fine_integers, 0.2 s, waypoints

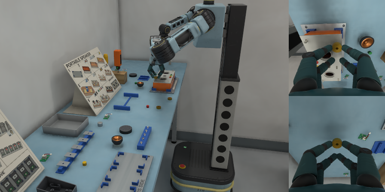R 384 -327 105, 14 -1 -99, 4 100 0, 20, tips 19 -17 131, 19 19 131, -19 6 130, -19 -6 130. L 336 86 96, 0 -14 -99, 100 -4 0, 20, tips 19 19 131, 19 -18 131, -19 -12 130, -19 15 129. Base. Camera 64 1607 597, 21 -90 -39, -97 -22 -1
38386,-32686,10489,665,30017,-48,2018,1867,-1746,13062,1857,1892,13084,-1857,607,13010,-1857,-577,13013,33622,8637,9644,21943,21050,-1521,2022,1867,1853,13136,1857,-1790,13073,-1857,-1240,12993,-1857,1467,12939,0,0,0

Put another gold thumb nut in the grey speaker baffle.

38386,-32702,10492,665,30016,-53,536,1864,-1221,12818,1857,850,12737,-1857,-157,12640,-1857,186,12642,33658,8634,8902,21937,21047,-1519,510,1866,1557,13065,1857,-1309,12946,-1857,-1273,13006,-1857,1486,12922,9,0,-1
